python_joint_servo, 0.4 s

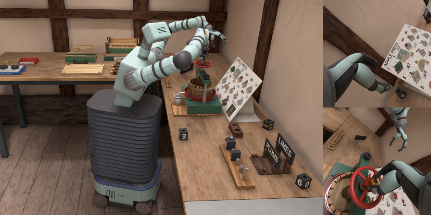R joints 133 45 -73 94 136 -73 26, 458 88 1083, 2 0 -100, 24 97 1, 12, tips 13 21 105, 13 55 106, 5 37 56. L joints 64 114 -20 108 122 -61 32, 538 360 1111, 33 -9 -94, -91 25 -34, 56, tips 13 -5 104, 18 -73 105, 4 -73 105. Torso joints 124. Base. Camera 561 -1702 1689, -17 87 -47, 98 21 3
right.servo_j([2.314, 0.787, -1.277, 1.639, 2.376, -1.275, 0.459])
right.gripper.move(0.012)
right.move_thumb(0.013, 0.021, 0.105)
right.move_index(0.013, 0.055, 0.106)
right.move_middle(0.005, 0.037, 0.056)
left.servo_j([1.116, 1.987, -0.355, 1.884, 2.136, -1.059, 0.554])
left.gripper.move(0.056)
left.move_thumb(0.013, -0.005, 0.104)
left.move_index(0.018, -0.073, 0.105)
left.move_middle(0.004, -0.073, 0.105)
torso.move(0.124)
base.move(0.000, 0.000, 0.000)

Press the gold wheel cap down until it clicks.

right.servo_j([2.229, 0.881, -1.198, 1.755, 2.245, -1.085, 0.440])
right.gripper.move(0.025)
right.move_thumb(0.013, 0.013, 0.105)
right.move_index(0.013, 0.065, 0.106)
right.move_middle(0.005, 0.036, 0.061)
left.servo_j([1.116, 1.986, -0.354, 1.885, 2.135, -1.060, 0.555])
left.move_index(0.018, -0.074, 0.105)
